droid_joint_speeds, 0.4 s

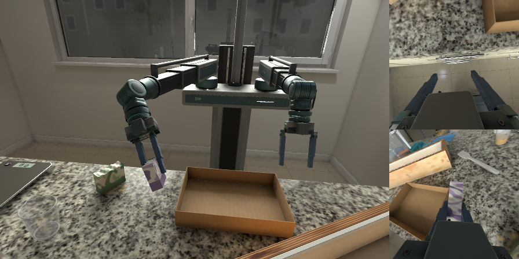R joints 15 133 146 42 -61 -34, 855 -243 1004, 62 44 -65, 26 -90 -36, 26. L joints 0 59 59 0 -71 0, 647 170 934, 33 0 -94, 0 -100 0, 80. Torso joints 670. Camera 1279 -99 1308, -91 -10 -40, -12 99 1

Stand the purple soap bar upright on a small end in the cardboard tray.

[0.02, 0.005, 0.004, 0.32, -0.14, 0.49, 0.80, 0.00, 0.000, 0.000, 0.00, 0.00, 0.00, 0.00, 0.000]
